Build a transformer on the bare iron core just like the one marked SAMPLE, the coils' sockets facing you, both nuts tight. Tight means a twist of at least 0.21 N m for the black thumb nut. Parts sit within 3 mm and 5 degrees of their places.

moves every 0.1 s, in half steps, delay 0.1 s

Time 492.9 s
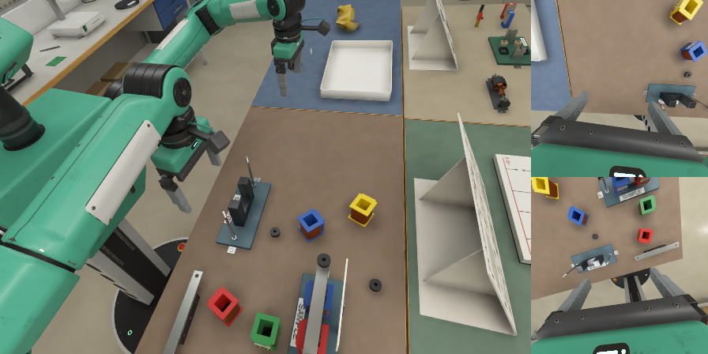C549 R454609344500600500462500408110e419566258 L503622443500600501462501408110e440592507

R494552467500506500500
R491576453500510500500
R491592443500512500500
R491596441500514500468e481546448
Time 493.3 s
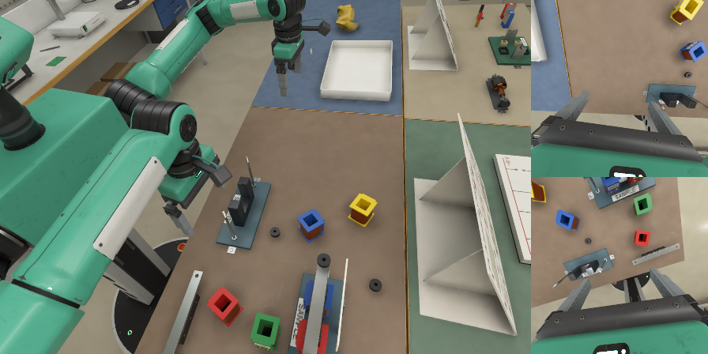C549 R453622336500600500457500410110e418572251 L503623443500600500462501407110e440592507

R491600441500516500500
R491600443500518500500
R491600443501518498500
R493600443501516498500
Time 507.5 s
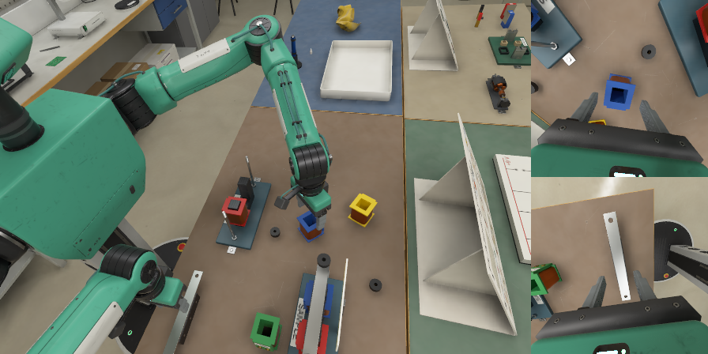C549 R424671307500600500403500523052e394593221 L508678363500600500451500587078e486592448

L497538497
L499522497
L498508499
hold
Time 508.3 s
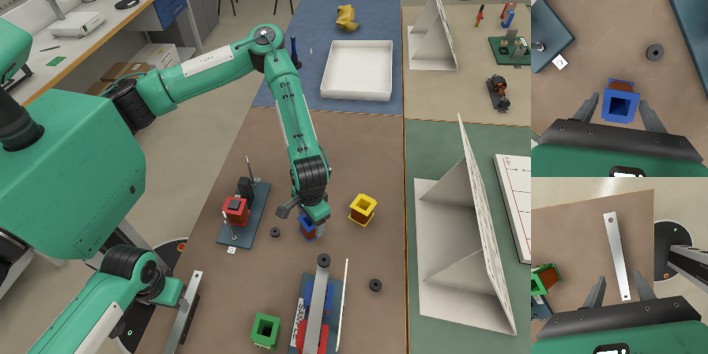C549 R424671307500600500403500523052e394592221 L507685363500600500452500588064e487596447

hold
L499498502
hold
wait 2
L497482501
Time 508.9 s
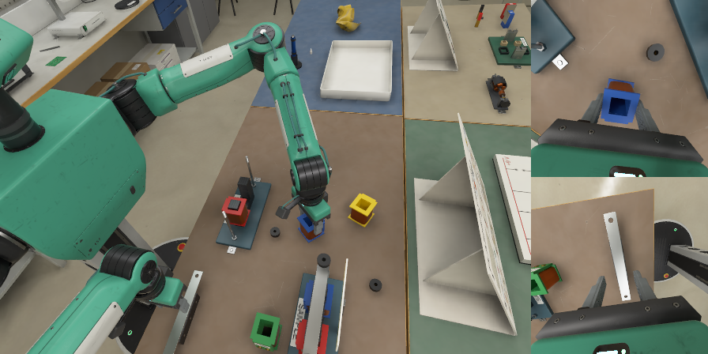C549 R424671307500600500403500523052e394593221 L508685363500600500452500588056e487594447

L495462503500496500500
L480440511501476498500
L464426520501456498500
L456430526500438500500
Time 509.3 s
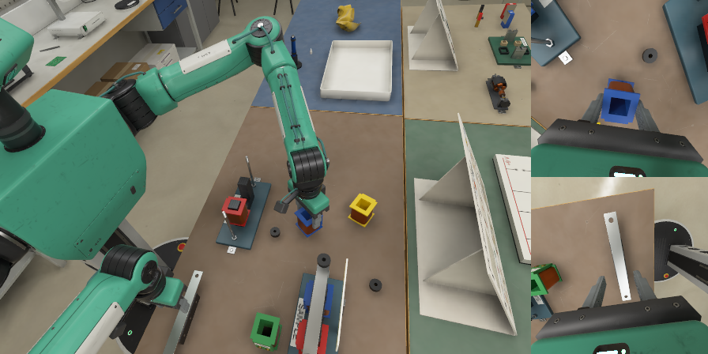C549 R424671307500600500403500523052e394593221 L505677364501600501442500582056e486592449

L456444528500428500500e481468534
L455456530500422500500e480468531
L453458529500422500500e480472531
L453458531500422500500e479480535
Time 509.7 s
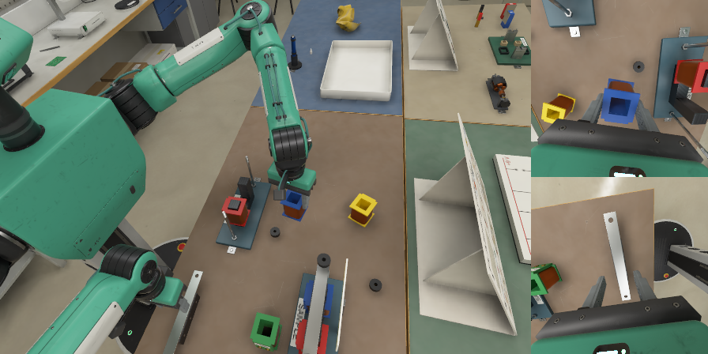C549 R424671307500600500403500523052e394593221 L495665371501600500406501535056e480583459

L451458531500422500500e477478533
L451462531500422500500e476476530
L450464533500422500500
L448466532502422501500
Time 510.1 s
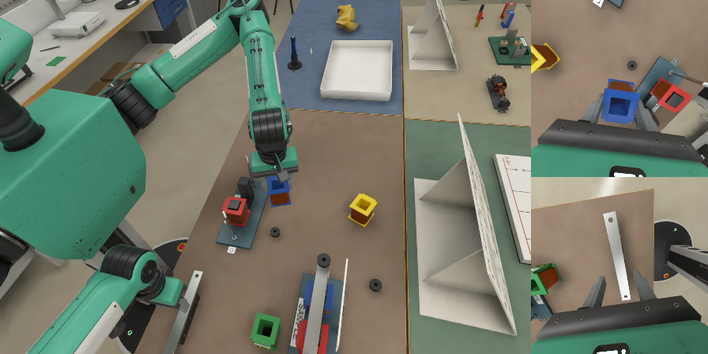C549 R424671307500600500403500523052e394593221 L485658378501600500402501478056e475578467

L448468534501424503500
L448468532500424500500e473484533
L448470534500422500500e470484535
L446474533500424500500e470488535
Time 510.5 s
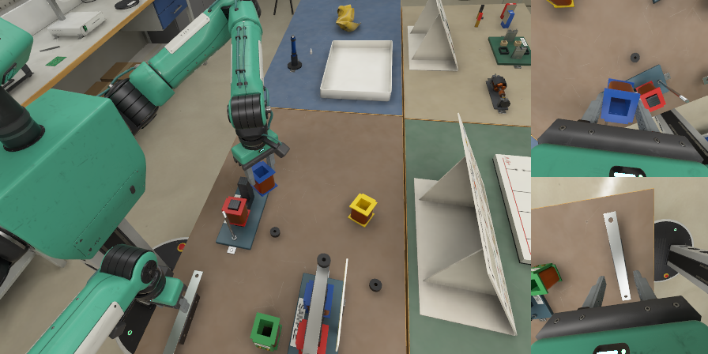C549 R424670307500600500403500523052e394593221 L476652384501600500424501435056e470576473

L446478533500426500500e472496535
L448486534500436500500e473500533
L449496535500450500500e475504532
L463506524500470500500
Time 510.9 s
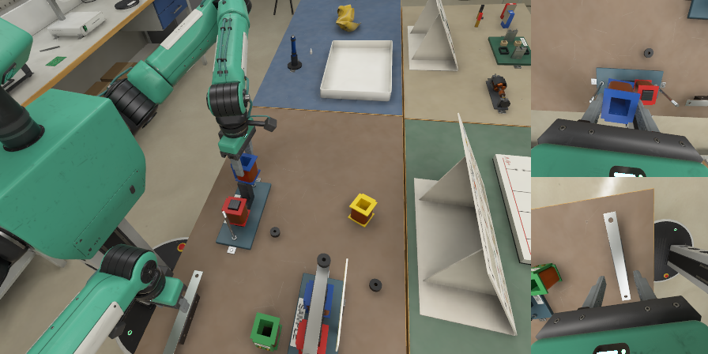C549 R424671307500600500403500523052e394593221 L464649392501600500469500405056e462576483

L477512512
L491510503
hold
hold
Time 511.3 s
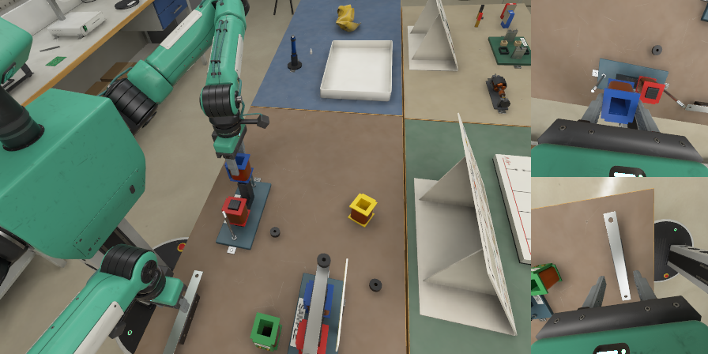C549 R424671307500600500403500523052e394593221 L461652394501600500474500404056e462577485

L496496499500498500500
hold
L498496499
hold
hold
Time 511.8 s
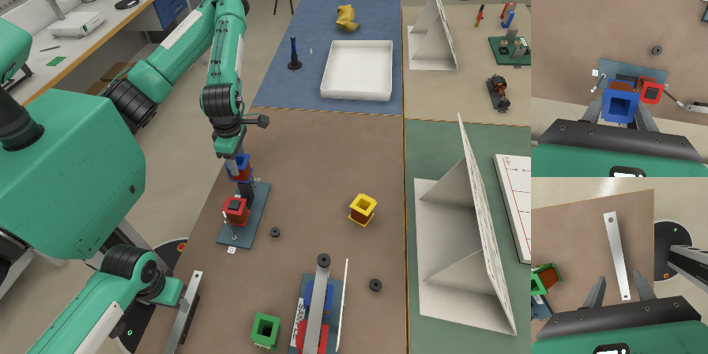C549 R424671307500600500403500523052e394593221 L461651394501600500475500403056e462577485

L498496499
L499496497
hold
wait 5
L496510499500502500500
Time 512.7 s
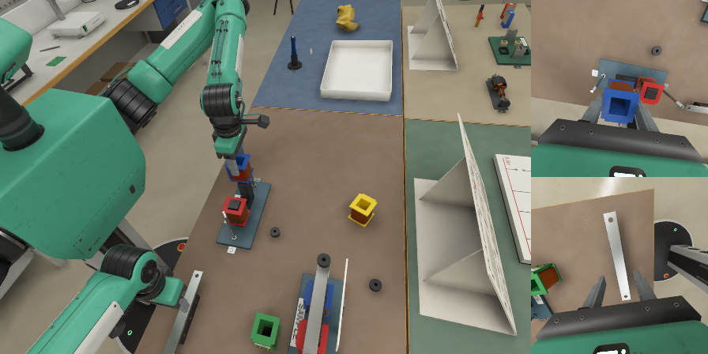C549 R424671307500600500403500523052e394593221 L461651393501600500475500403056e462577484

L496522501e510518495
L496526501500502500500e513526498
L497522501e511526499
L498520499
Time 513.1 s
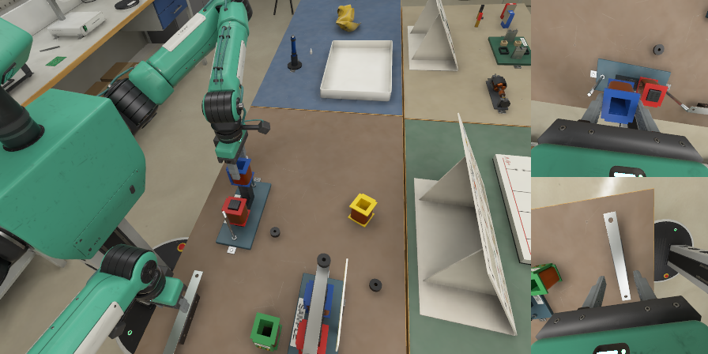C549 R424670307500600500403500523052e394593221 L461656393500600500473500404056e464580484

L498520499
L498528499501500498500
L498540499
L498550499e519538493
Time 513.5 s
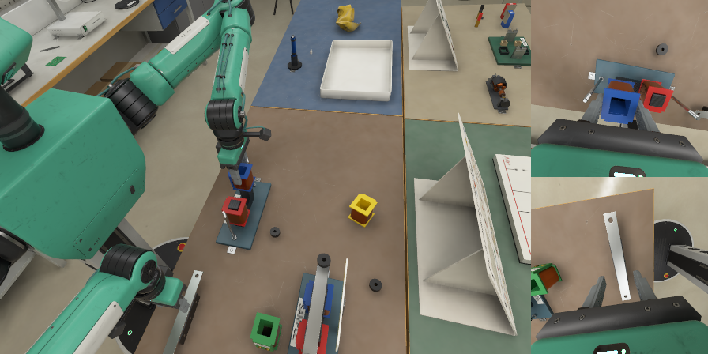C549 R424670307500600500403500523052e394593221 L461662393501600500473500404056e466583483

L497552501e518544491
L499546502
L498534499
L498516499
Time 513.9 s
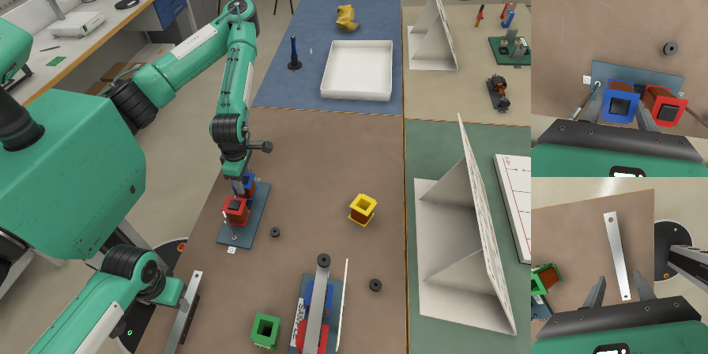C549 R424671307500600500403500523052e394593221 L461673394501600500473500404056e469590482

hold
hold
L498500499500500500514
hold
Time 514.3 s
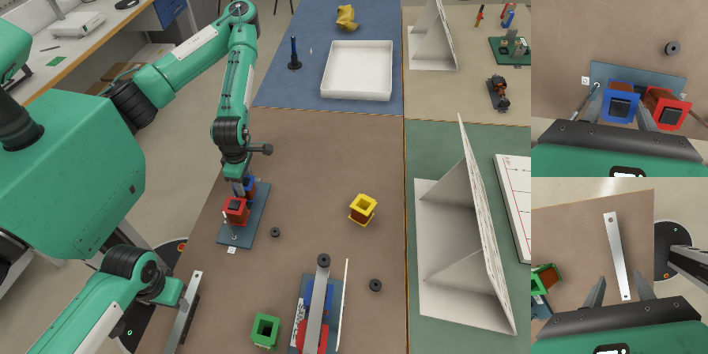C549 R424671307500600500403500523052e394593221 L461675393501600500473500404059e469591482

L497500501
hold
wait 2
R498514499 L501484498
R498534499 L503464499
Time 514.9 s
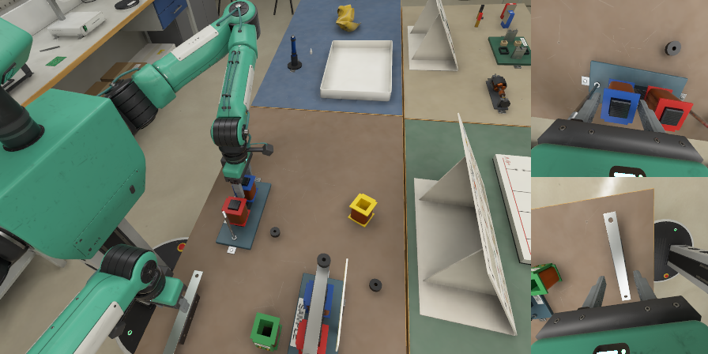C549 R424671307501600500403500523052e394593221 L461675394501600500473500404070e469591482

R497556497 L505434497500498500500
R497568497 L506410500500494500500
R496570499 L510398514500472500500e466468527
R496566501 L518398531500450500500e455472538
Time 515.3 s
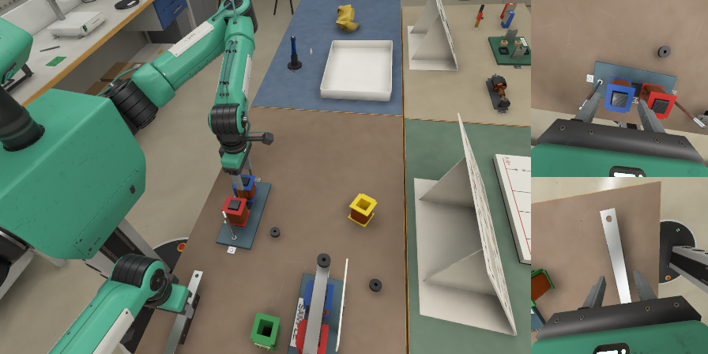C549 R424683306500600500403500523052e397602222 L463660394501600500477500403070e464586486

R497550501500500500500 L533414548500434500500e452498548
R497530501 L550436562502428501500e453516550
R500514500 L564458570502424501500
R498504499500500500467 L569474574500426500500
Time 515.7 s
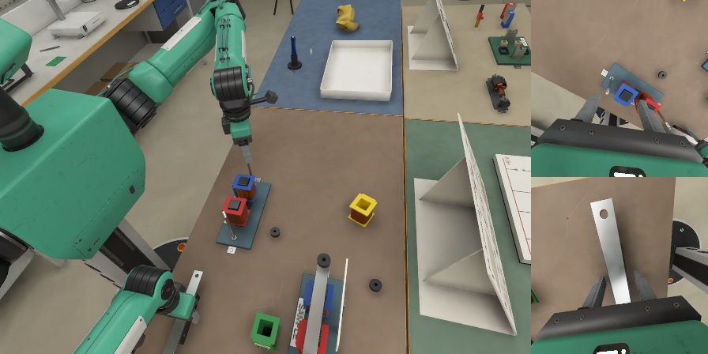C549 R424693306500600500403500523052e398607222 L472644404501600500525500403070e454588497

L572488579500424500500
L574496579500424500500
L572504577502426501500
L569510574503430499500
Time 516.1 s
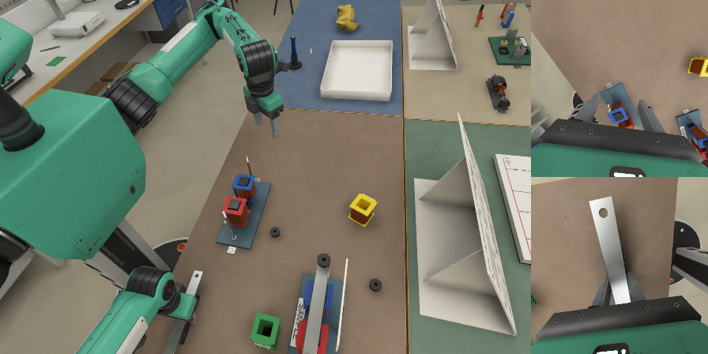C549 R424693306500600500403500523030e398607222 L487641421500600500572500430070e446597505

L561514565503444499500
L550514555503462499500
L534510538501480498500e492498504
L522506524501492498500e497496501
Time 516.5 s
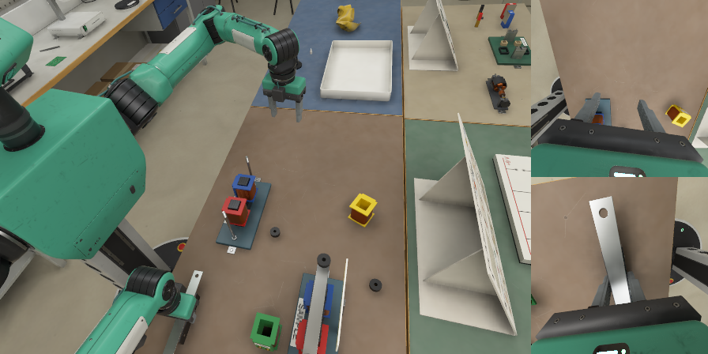C549 R424693306500600500403500523030e398607222 L499644434500600500592500460070e443600507

L510500509
hold
hold
hold
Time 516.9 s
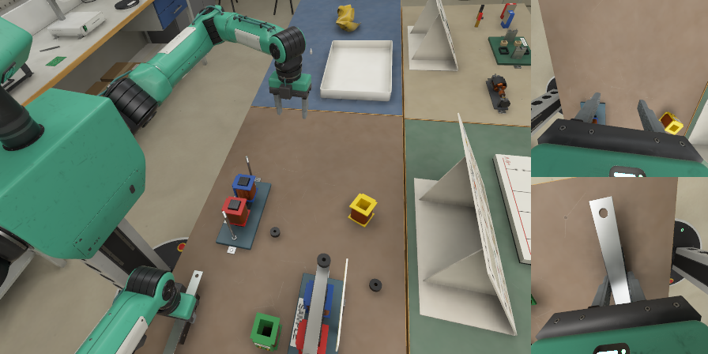C549 R424693306500600500403500523030e398607222 L502645436500600500592500462070e443600507

hold
hold
L496498499
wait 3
R498482499
R499464502
R505432516e508456509
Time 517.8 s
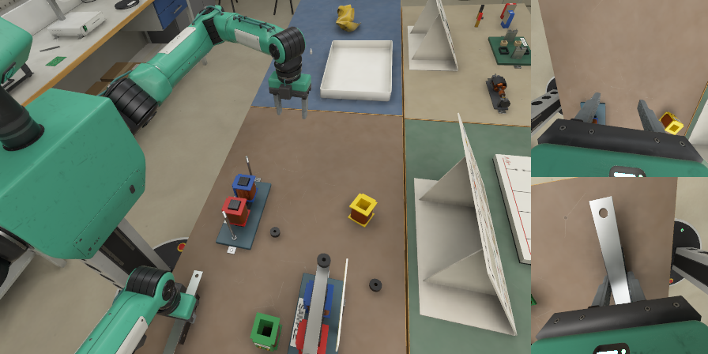C549 R424692306500600500403500523030e398606222 L502645436500600501592500462070e443600507

R513404533e523440522
R523396555e541436536
R531402570e557444553
R536416580e565450566
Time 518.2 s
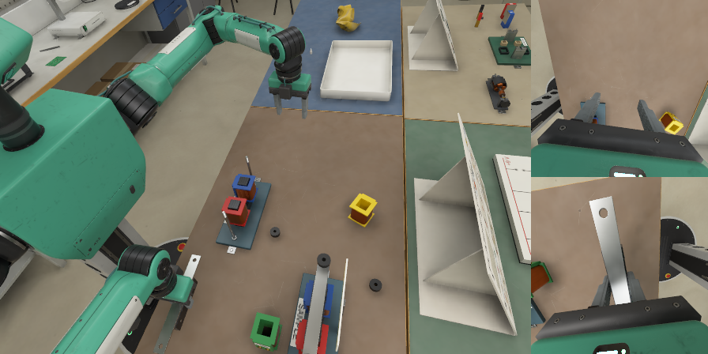C549 R427674315500600500403500523030e406594229 L501645436501600501592500462070e443600507

R538420585e565452575
R539426590e562454578
R539430592501502498500e559462581
R540438594e555468584
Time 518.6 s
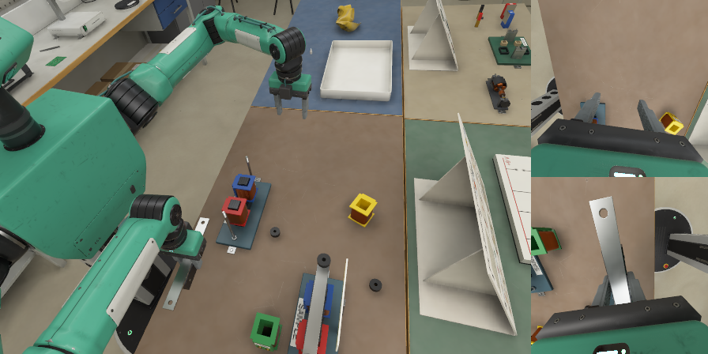C549 R436659333499600500403499523030e419584246 L502645436500600501592500462070e443600507

R541442597e552472589
R542448599500502500500e550476595
R544454602e545480598
R545464604501502498500e540484600
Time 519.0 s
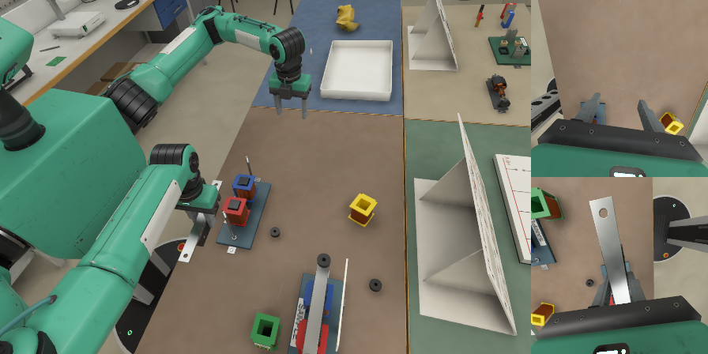C549 R444649351499600500403499524030e428580261 L502645436500600501592500462070e443600507

R545474604e537494604
R544496602503502499500e534508601
R540518594e530520597
R528540565501502498500
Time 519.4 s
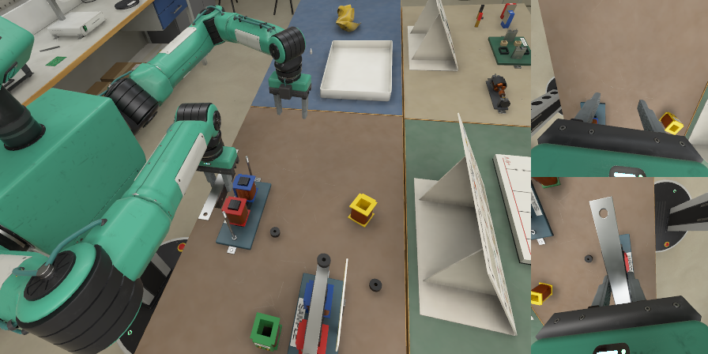C549 R454646374499600500403499525030e436579283 L502645436500600501592500462070e443600507

R515548538
R506542514
R499526502
R499508497
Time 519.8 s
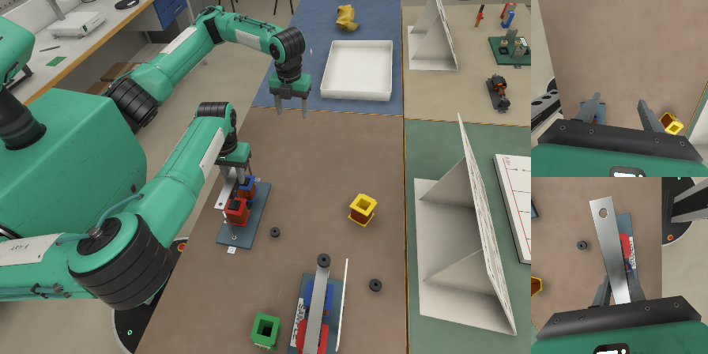C549 R458657385500600500404500526030e440585294 L502645436500600501592500462070e443600507

hold
hold
R497494497
hold
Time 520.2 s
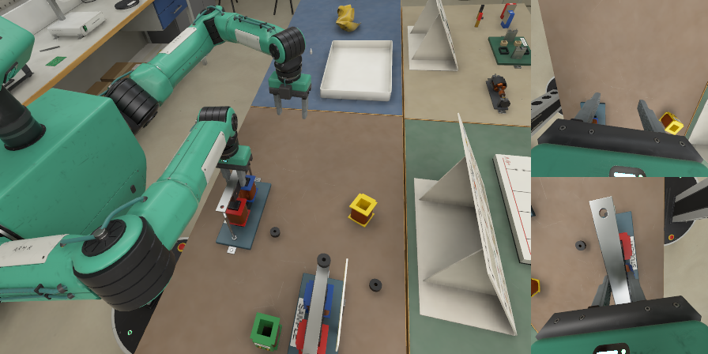C549 R458658385500600500404500526030e440586294 L502645436500600501592500462070e443600507

hold
hold
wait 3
R495490496
hold
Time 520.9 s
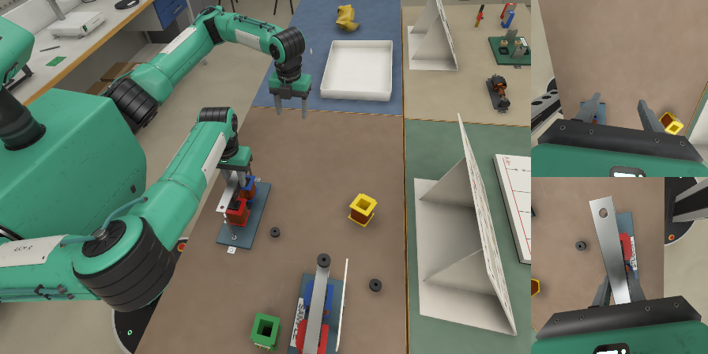C549 R458658384500600500404500526030e440586294 L502645436500600501592500462070e443600507

hold
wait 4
R497504501
R497514501
R496516499
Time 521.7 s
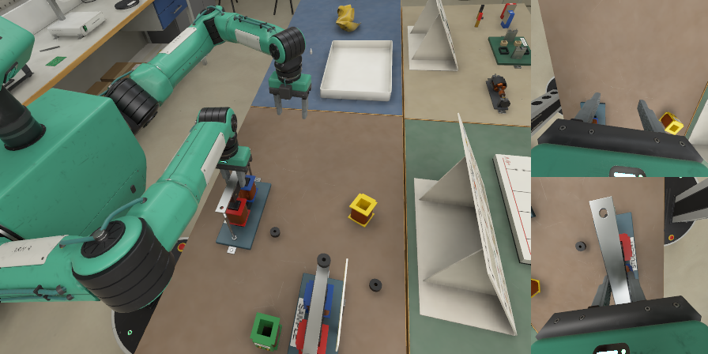C549 R458658384500600500404500526030e440586294 L502645436500600501592500462070e443600507

R496512499
R496508499
R496508499
R496508499498500499500
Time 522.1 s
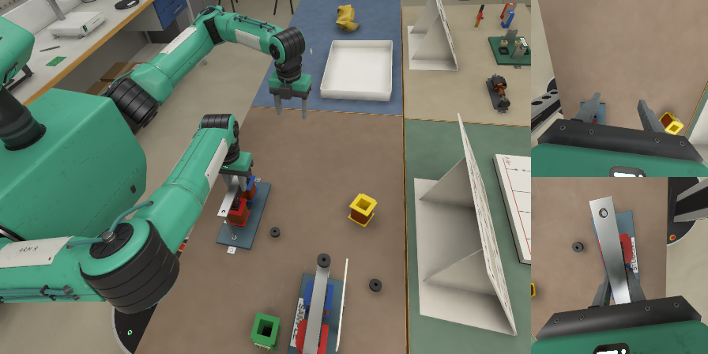C549 R458663384500600500404500526030e441589294 L502645436500600501592500462070e443600507

R496506499
R498500499500500500500
hold
hold
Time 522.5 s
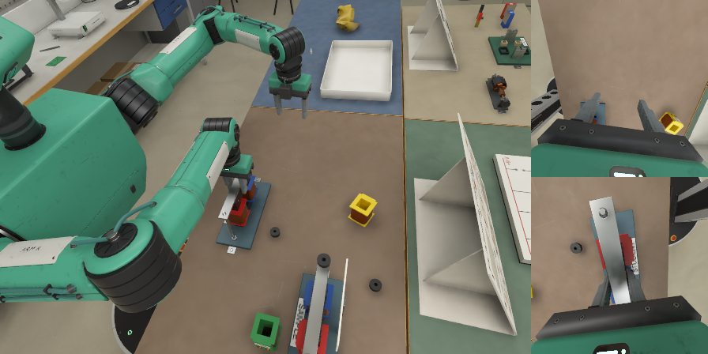C549 R458665384500600500404500526030e441590294 L502645436500600501592500462070e443600507

R496500499500500500514
hold
hold
hold
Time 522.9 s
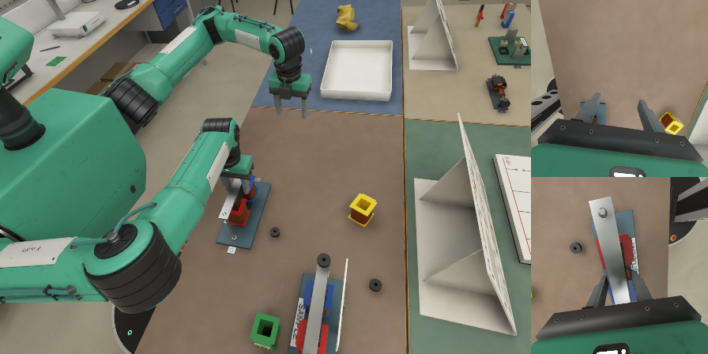C549 R458666384500600500404500526044e441590294 L501645436501600501592500462070e443600507

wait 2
R498484499 L503498484
R497466497 L509498463
R492446479500498500500 L521500433
R483434455500496500500 L530504409
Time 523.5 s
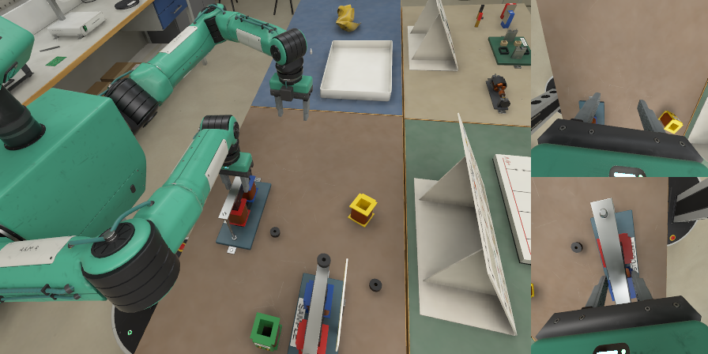C549 R458661384500600500403500526044e440587293 L503646431500600501592500462070e449595503

R473436427500494500500 L538504390e579438420
R464450407500492500500 L539504387e578442411
R461464398500490500500 L539506387e574452404
R459472397500490500500 L539508387
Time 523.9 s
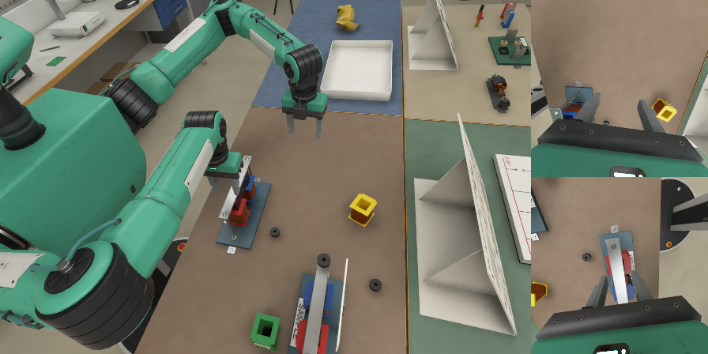C549 R453650371500600500402500522044e436581280 L511647411500600501592500461070e461586489

R459476397499492502500 L540508385
R462480400499492502500 L540508385499500497480
R466486414500492500500e452496420 L540510385e556486388
R471490430500494500500 L542510385e549490383
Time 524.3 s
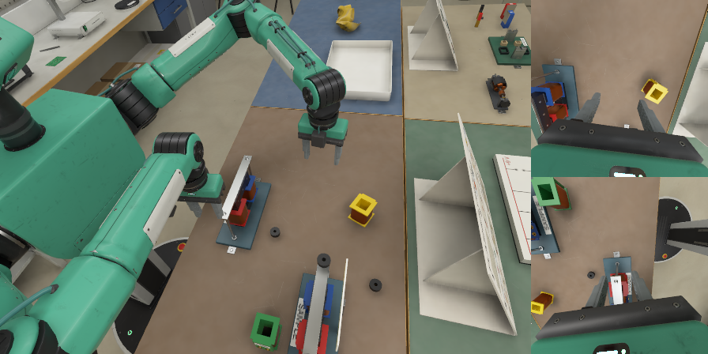C549 R445645347500600501401500515044e423579254 L521650384500600501592500461054e478579462

R479494454 L541510387
R486496471 L541512387
L541512387
R495498494 L540514385
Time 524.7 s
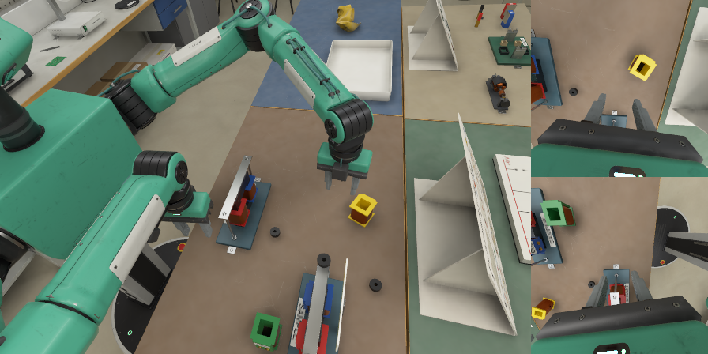C549 R441644338500600501401500513044e418579247 L530653360500600501592500461050e486580437

L539516387e520530370
L539520387e511534365
L541524387498500499500e502544360
L539534395
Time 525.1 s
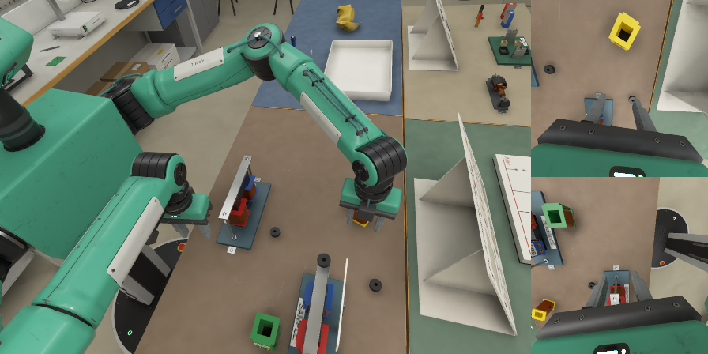C549 R441644337500600501401500513044e418579247 L538657336500600501592500461050e488587409

L529560419
L517582451
L508586480
R499498504 L503576497e497550476
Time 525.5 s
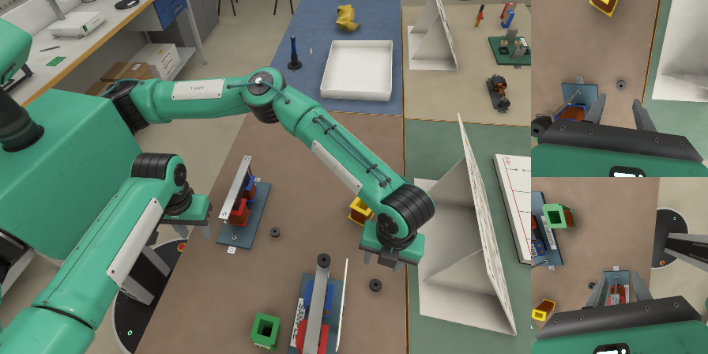C549 R441644337500600501401500513044e418579247 L544672321499600501592501461050e487601392

L501554504e498532485
L499532502
L497514501
hold
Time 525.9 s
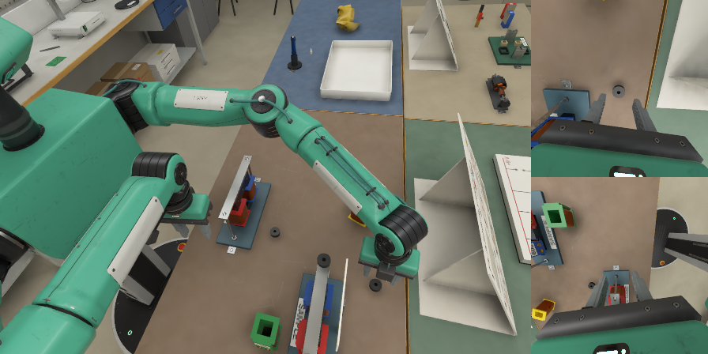C549 R441644337500600501401500513044e419579248 L544682321500600500592500461050e487605391

hold
hold
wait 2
R499498502 L499498504
hold
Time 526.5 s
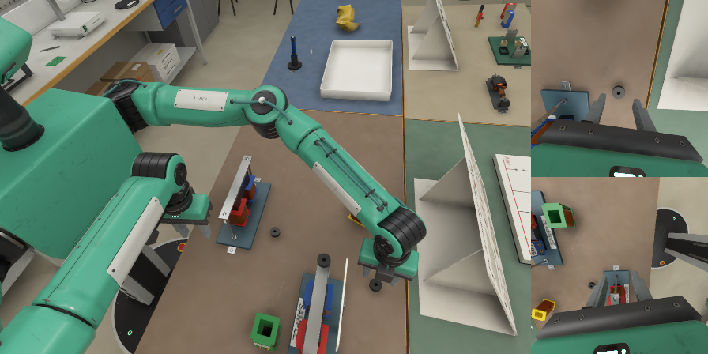C549 R441644337500600501401500513044e419579248 L544683321500600500592500461050e487605392

hold
hold
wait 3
L496512501
L494528498
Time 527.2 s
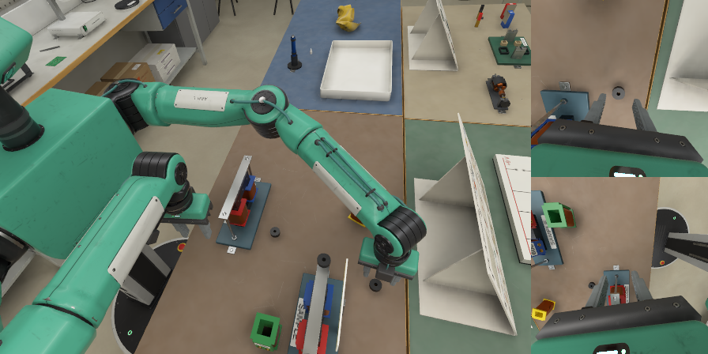C549 R441644337500600501401500513044e419579248 L544683321500600500592500461050e487605392

L494546498
L496554499
L496546501
L497526501
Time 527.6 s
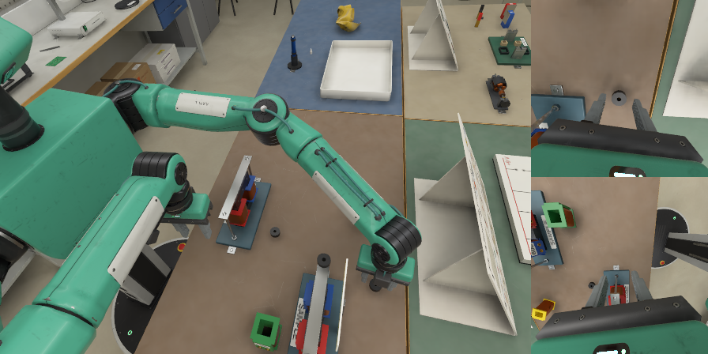C549 R441644337500600501401500513044e419579248 L544693320500600501592500461050e486612390

L497510501
hold
hold
L497498501500500500468
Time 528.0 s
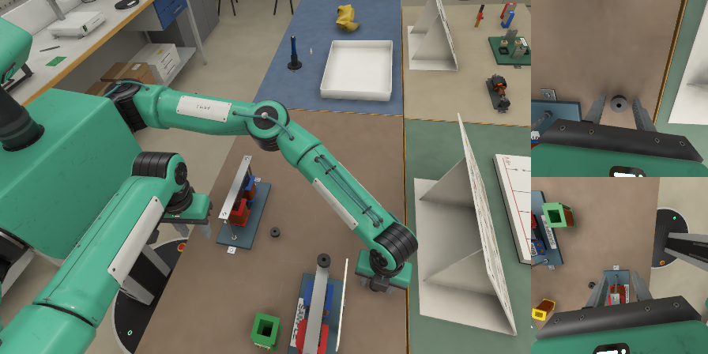C549 R441644337500600501401500513044e419579248 L544696320500600500592500461050e486613389

hold
hold
hold
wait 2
L497482501
